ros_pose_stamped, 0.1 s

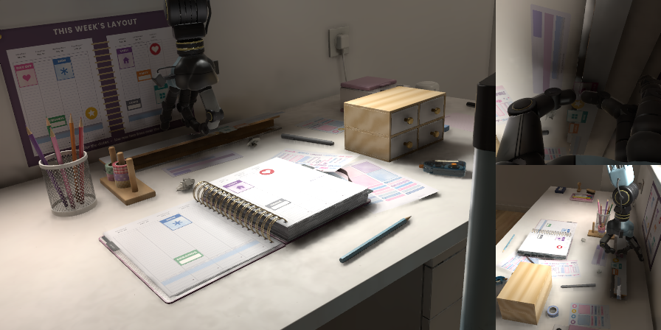R 707 -318 49, 1 0 -100, 99 -15 1, 7, tips 0 -16 157, 30 111 167, 0 14 159, -30 111 167. Base. Camera -101 385 361, 65 -68 -36, -74 -66 -9
pose: {position: {x: 0.7071, y: -0.3178, z: 0.0495}, orientation: {x: 0.758, y: 0.652, z: 0.004, w: 0.005}}
gripper: {position: 0.0067}
thumb: {thumb_x: 0.0000, thumb_y: -0.0161, thumb_z: 0.1569}
index: {index_x: 0.0303, index_y: 0.1110, index_z: 0.1674}
middle: {middle_x: 0.0000, middle_y: 0.0139, middle_z: 0.1586}
ring: {ring_x: -0.0303, ring_y: 0.1110, ring_z: 0.1672}
base: {forward: 0.0000, left: 0.0000, turn_left: 0.000}

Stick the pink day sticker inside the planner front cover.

pose: {position: {x: 0.7074, y: -0.3170, z: 0.0558}, orientation: {x: 0.758, y: 0.652, z: 0.004, w: 0.005}}
gripper: {position: 0.0084}
thumb: {thumb_x: 0.0000, thumb_y: -0.0170, thumb_z: 0.1579}
index: {index_x: 0.0303, index_y: 0.1238, index_z: 0.1575}
middle: {middle_x: 0.0000, middle_y: 0.0150, middle_z: 0.1596}
ring: {ring_x: -0.0303, ring_y: 0.1228, ring_z: 0.1583}
